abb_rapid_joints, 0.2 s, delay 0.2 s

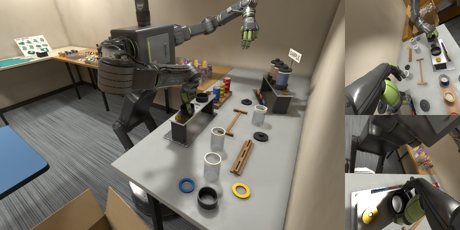R joints 92 41 -107 121 115 -52 -69, 292 -52 155, 9 8 -99, -69 72 -1, 61, tips 15 4 125, 24 80 125, 6 80 125, -10 43 56, -22 42 51. L joints 104 82 -79 98 121 -86 -40, 401 372 367, 1 -1 -100, -47 88 -1, 46, tips 15 -16 124, 24 -77 126, 6 -77 125, -10 -41 66, -22 -39 60. Torso joints 463. Base. Camera 683 -686 573, -52 68 -53, 81 58 -6
T_ROB_R: MoveAbsJ [92.5,40.6,-107.2,121.5,115.3,-51.5,-69.5], vmax, fine, tool0;
T_ROB_R: g_MoveTo 60.9;
T_ROB_R: Set_thumb [14.7,4.5,124.7];
T_ROB_R: Set_index [23.7,80.5,125.2];
T_ROB_R: Set_middle [6.2,80.2,125.3];
T_ROB_R: Set_ring [-9.8,42.8,55.8];
T_ROB_R: Set_little [-21.7,41.6,51.2];
T_ROB_L: MoveAbsJ [103.9,81.9,-78.9,97.6,121.1,-86.1,-40.5], vmax, fine, tool0;
T_ROB_L: g_MoveTo 46.4;
T_ROB_L: Set_thumb [15.3,-15.9,124.4];
T_ROB_L: Set_index [24.2,-77.2,125.6];
T_ROB_L: Set_middle [6.1,-77.4,125.4];
T_ROB_L: Set_ring [-9.9,-40.6,65.8];
T_ROB_L: Set_little [-21.5,-38.8,59.6];
Set_torso [462.7];
Set_base [0.0,0.0,0.0];

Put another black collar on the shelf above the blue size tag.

T_ROB_R: MoveAbsJ [92.4,39.1,-107.3,119.8,117.1,-53.9,-68.7], vmax, fine, tool0;
T_ROB_R: g_MoveTo 45.9;
T_ROB_R: Set_thumb [16.2,28.1,123.1];
T_ROB_R: Set_index [23.0,68.6,124.3];
T_ROB_R: Set_middle [6.1,69.3,123.1];
T_ROB_R: Set_ring [-9.9,42.6,55.8];
T_ROB_R: Set_little [-21.3,41.2,51.6];
T_ROB_L: MoveAbsJ [103.9,81.9,-79.0,97.6,121.1,-86.1,-40.5], vmax, fine, tool0;
T_ROB_L: g_MoveTo 46.8;
T_ROB_L: Set_thumb [15.5,-15.5,124.5];
T_ROB_L: Set_index [24.2,-77.3,125.6];
T_ROB_L: Set_ring [-10.0,-40.7,65.8];
T_ROB_L: Set_little [-21.1,-39.3,59.2];
Set_base [0.1,0.1,0.0];
